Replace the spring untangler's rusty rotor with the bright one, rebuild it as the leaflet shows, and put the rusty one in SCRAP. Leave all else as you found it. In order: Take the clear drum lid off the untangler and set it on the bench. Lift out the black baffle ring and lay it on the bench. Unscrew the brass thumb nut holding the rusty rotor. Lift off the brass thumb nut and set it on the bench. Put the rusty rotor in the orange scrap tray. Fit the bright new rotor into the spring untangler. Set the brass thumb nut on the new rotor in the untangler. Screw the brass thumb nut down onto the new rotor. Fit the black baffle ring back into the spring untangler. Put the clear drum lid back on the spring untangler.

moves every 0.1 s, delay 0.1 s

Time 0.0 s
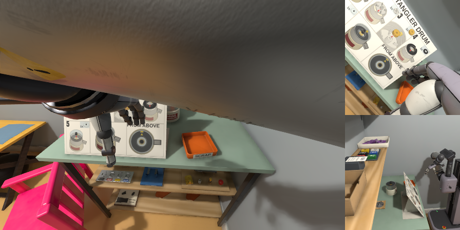C533 R478542289500600500504500600080t513490603i518589604m503590605r489590602e550519256 E502533

hold
R499499500
R499496500e500496500
R499492500e500491500
R500486500e500486500
R500482500e500481500
R500477500e500477500
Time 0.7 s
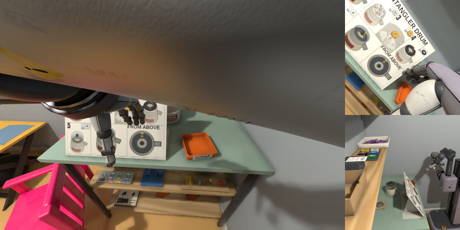C533 R478542290500600500504500600080t513490603i518589604m503590605r489590602e549519256 E502533

R499472500e499474500
R499468500e498473500
R499468500e498473499
R500470500e499473499
R500471500e500473500
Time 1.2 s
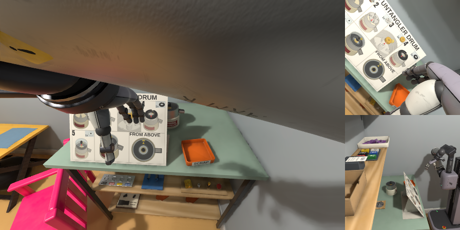C533 R478540289500600500504500600080t513490603i518589604m503590605r489590602e549519256 E502533

R500472500e500473500
R499473500e500473500
R499473500e500473500
R499474500e500473500
R499473500e500473500
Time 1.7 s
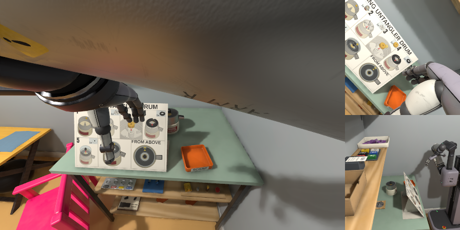C533 R478540289500600500504500600080t513490603i518589604m503590605r489590602e549519256 E502533

R500473500e500473500
R500473500e500473500
R500472500e500473500
R499473500e500473500
R499473500e500473500
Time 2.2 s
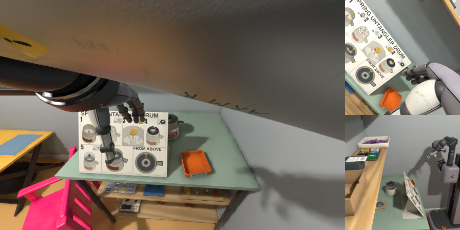C533 R478540289500600500504500600080t513490603i518589604m503590605r489590602e549520256 E502533

R499474500e500473500
R499473500e500473500
R499473500e500473500
R499473500e500473500
R500473500e500473500
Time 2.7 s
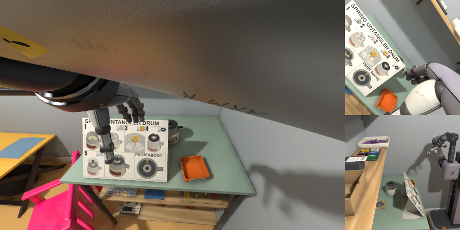C533 R478540289500600500504500600080t513490603i518589604m503590605r489590602e549519256 E502533

R500474500e501473500
R500473500e501473500
R499473500e500473500
R499473500e500473500
R499473500e500473500
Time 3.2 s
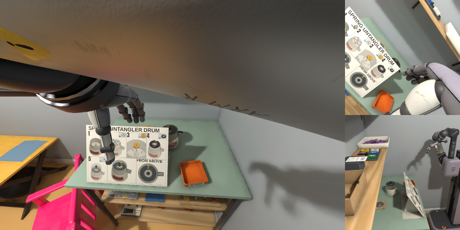C533 R478540289500600500504500600080t513490603i518589604m503590605r489590602e549519256 E502533

R499472500e500473500
R499473500e500473500
R499473500e500473500
R499473500e500473500
R500473500e500473500
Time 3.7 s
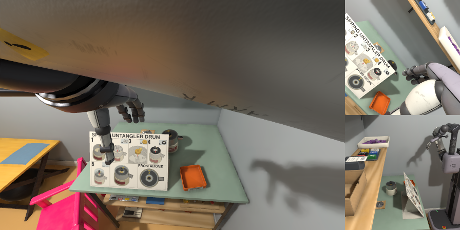C533 R478540289500600500504500600080t513490603i518589604m503590605r489590602e549519256 E502533

R500475500e501473501
R500479500e502474501
R499484500e502479501
R499489500e501486501
hold
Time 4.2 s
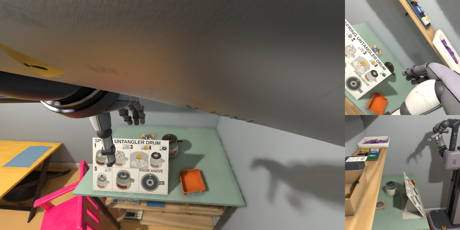C533 R478542289500600500504500600080t513490603i518589604m503590605r489590602e549519256 E502533

hold
hold
hold
B500500502
B501499507
B502498514
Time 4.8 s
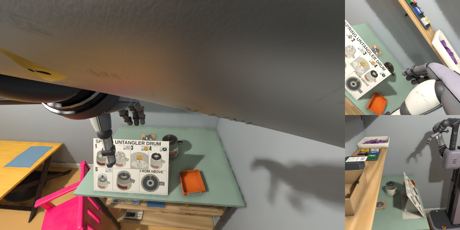C533 R478542289500600500504500600080t513490603i518589604m503590605r489590602e550519256 E502533

B504498522
B505497529
B506496536
B507495543
B508495549
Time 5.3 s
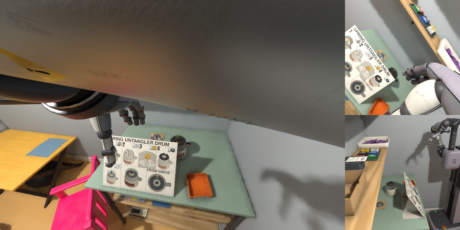C533 R478542289500600500504500600080t513490603i518589604m503590605r489590602e550519256 E502533

B509495555
R499500501 B510494560
B511493565
B511493570
B512493574
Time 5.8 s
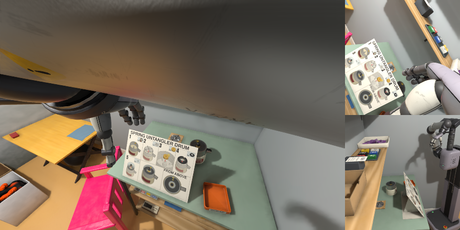C533 R478542290500600500504500600080t513490603i518589604m503590605r489590602e549519256 E502533

B513492578
B513492580
B514492582
B514492584
B514491585
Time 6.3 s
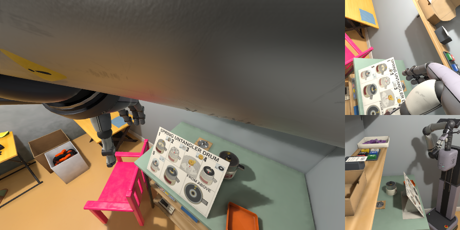C533 R478542290500600500504500600080t513490603i518589604m503590605r489590602e549519256 E502533

B514491585
B514492585
B514492584
B514492583
B513492580
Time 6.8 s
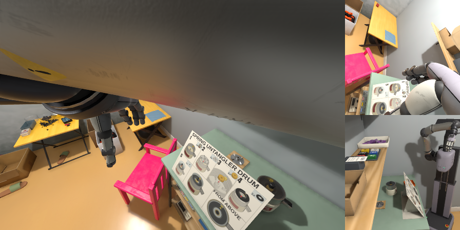C533 R478542290500600500504500600080t513490603i518589604m503590605r489590602e549519256 E502533

B513492577
B512492574
B511493570
B511494565
B510494560
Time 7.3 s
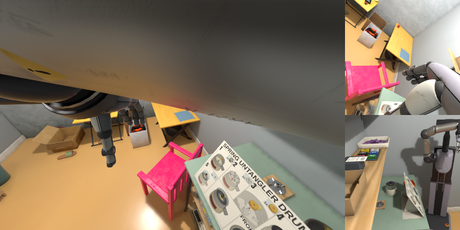C533 R478542290500600500504500600080t513490603i518589604m503590605r489590602e550519254 E502533

B509494554
B508495548
B507496542
B505496536
B504497529
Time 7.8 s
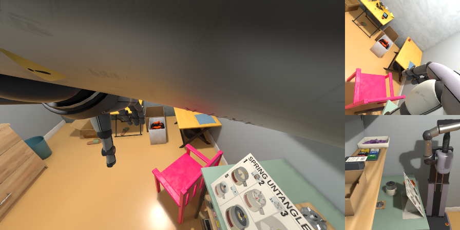C533 R478542289500600500504500600080t513490603i518589604m503590605r489590602e549519256 E502533

B504498522
B503499514
B501499507
hold
hold
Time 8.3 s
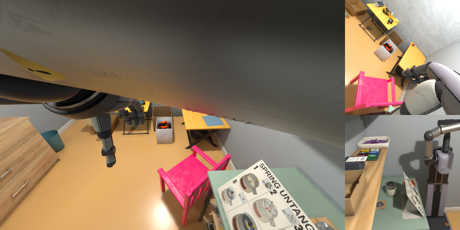C533 R478542290500600500504500600080t513490603i518589604m503590605r489590602e550519256 E502533

hold
hold
hold
hold
Rr500497501
Ri501500500m501500500r500480499
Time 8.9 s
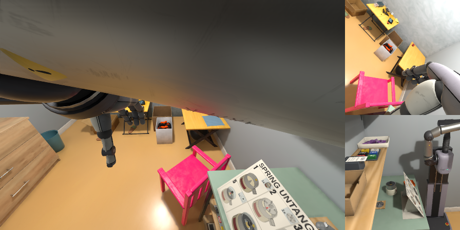C533 R478542290500600500504500600080t513490603i518589604m503590605r489590602e549519256 E502533

Ri502500500r501451484
Rm502500500r502450462
Rr502468458
hold
hold
